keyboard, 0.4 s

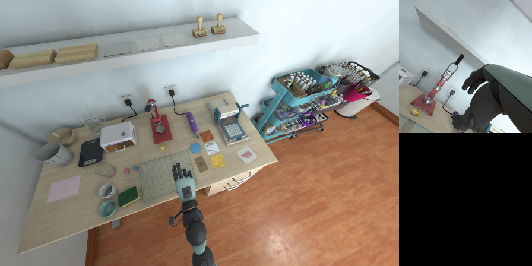R -97 615 177, -25 57 78, -17 -82 55, 53, tips 15 13 124, 24 80 125, 5 81 125, -11 40 66, -27 38 59. Base. Head -17 57. Camera 1508, 0 84 54, 100 0 0

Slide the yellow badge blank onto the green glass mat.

B -12 50 -0.1
